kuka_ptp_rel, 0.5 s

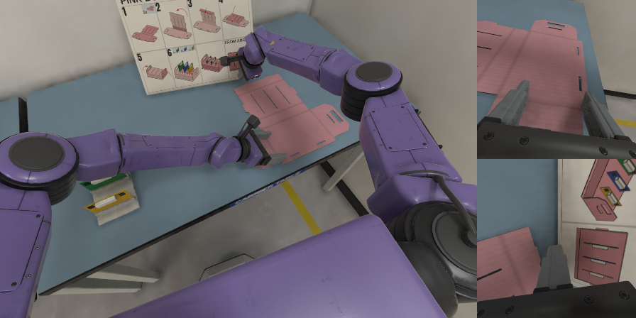R joints 85 30 77 51 73 54 -85, 751 -269 39, 49 6 -87, 86 9 50, 0. L joints 90 -4 56 82 112 -4 -15, 433 -255 28, 10 -86 -50, -99 -11 0, 79. Torso joints 736. Base. Head -20 60. Camera 113 -23 615, 47 -17 -87, -34 -94 0

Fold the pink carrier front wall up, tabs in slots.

R: PTP_REL {A1 -1.31, A2 -0.69, A3 0.21, A4 -1.54, A5 0.56, A6 -1.11, A7 -0.51}
L: PTP_REL {A1 -3.71, A2 0.28, A3 1.67, A4 -2.23, A5 -3.65, A6 1.76, A7 -0.69}
